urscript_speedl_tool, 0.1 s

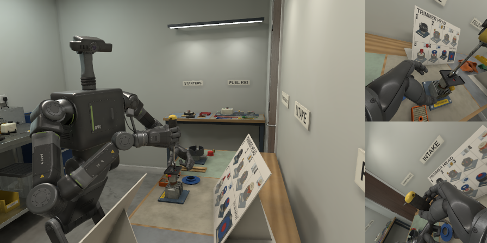R -49 242 1014, 42 5 91, 91 0 -42, 28, tips 15 24 125, 22 68 126, 4 66 126, -12 63 121, -28 62 109. L -30 438 1093, -22 53 -82, -96 0 26, 74, tips 15 -2 125, 24 -91 126, 6 -91 125, -10 -40 66, -22 -39 60. Base. Camera 1420, -1 20 98, 100 3 0

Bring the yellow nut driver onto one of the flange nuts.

speedl(in_tool([0.000, 0.000, 0.000, 0.00, 0.00, 0.00]), a=5) # right
rq_move(175) # right
set_thumb([-0.001, -0.010, 0.000]) # right
set_index([-0.007, 0.009, 0.000]) # right
set_middle([0.000, 0.000, 0.000]) # right
set_ring([-0.003, 0.019, 0.000]) # right
set_little([0.000, 0.000, 0.000]) # right
speedl(in_tool([0.000, 0.000, 0.000, 0.00, 0.00, 0.00]), a=5) # left
rq_move(85) # left
set_thumb([0.000, 0.047, 0.002]) # left
set_index([0.000, -0.067, -0.002]) # left
set_middle([0.000, -0.066, 0.000]) # left
set_ring([0.000, 0.000, 0.000]) # left
set_little([0.000, 0.000, 0.000]) # left
set_base([0.000, 0.000, 0.00])
